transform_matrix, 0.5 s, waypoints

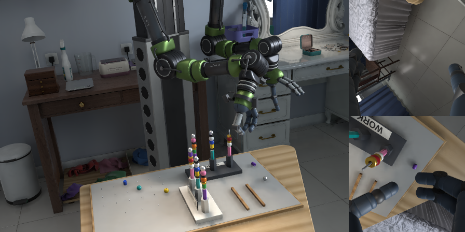R 546 -136 141, 0 0 -100, -27 96 0, 23, tips 0 -20 130, 12 20 131, -12 19 130. L 438 225 136, 65 0 -76, -75 6 -65, 126, tips 0 75 145, 12 -74 147, -12 -74 147. Base. Camera 1346 -957 670, -77 52 -37, 59 81 -9
right matrix: -0.962 -0.272 -0.003 0.546 -0.272 0.962 -0.005 -0.136 0.004 -0.004 -1.000 0.141; gripper: 0.023; thumb: 0.000 -0.020 0.130; index: 0.012 0.020 0.131; middle: -0.012 0.019 0.130
left matrix: -0.044 -0.755 0.655 0.438 -0.998 0.055 -0.004 0.225 -0.033 -0.654 -0.756 0.136; gripper: 0.126; thumb: 0.000 0.075 0.145; index: 0.012 -0.074 0.147; middle: -0.012 -0.074 0.147
base: 0.000 0.000 0.000

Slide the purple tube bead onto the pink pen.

right matrix: -0.956 -0.294 0.001 0.554 -0.294 0.956 0.005 -0.112 -0.002 0.005 -1.000 0.034
left matrix: -0.045 -0.754 0.655 0.438 -0.998 0.056 -0.003 0.225 -0.035 -0.655 -0.755 0.136
